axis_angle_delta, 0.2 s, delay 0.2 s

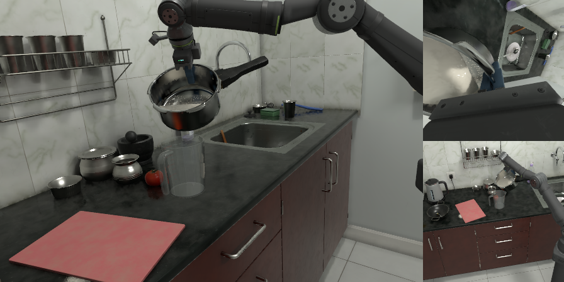R 695 -341 456, -16 -52 -84, -24 -81 54, 3. Camera 769 630 528, -12 -95 -28, -99 15 -8

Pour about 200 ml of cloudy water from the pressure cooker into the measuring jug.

position: 0.5 1.8 0.8; rotation: -0.94 0.33 -0.04 2.2; gripper: 0.0
